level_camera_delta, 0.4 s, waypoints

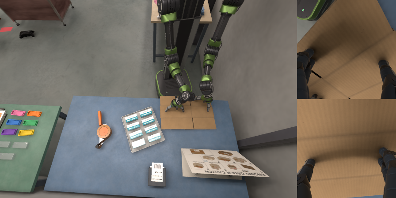R 199 1101 402, 3 99 -10, 100 -3 2, 126, tips 0 -75 145, 12 74 147, -12 74 147. L 433 1106 454, -9 99 -4, 71 4 -71, 126, tips 0 77 145, 12 -74 146, -12 -74 147. Base. Camera 1910, -2 91 42, 100 3 0

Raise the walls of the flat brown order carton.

R488507524501501497500t500503502i500500500 L489506524502500501492t500492503i500501500m500500500
